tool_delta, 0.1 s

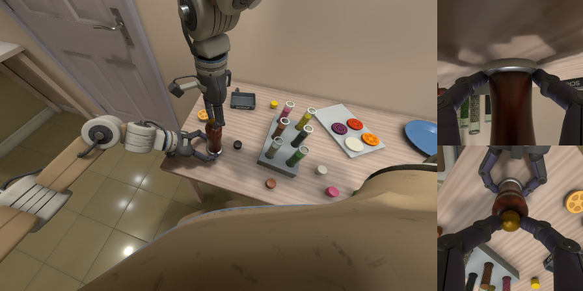R -14 309 266, -1 100 0, -37 0 93, 19, tips 0 -18 146, 0 18 147. L -22 453 263, 75 61 24, -30 -1 95, 49, tips 0 33 146, 0 -33 147. Base. Head -18 59. Camera 471, 0 86 51, 100 0 0

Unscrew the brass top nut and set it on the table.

R500500501500499528504t500497500i500503500 L504500502500501500497t500500500i500503500 B500500500 E500499
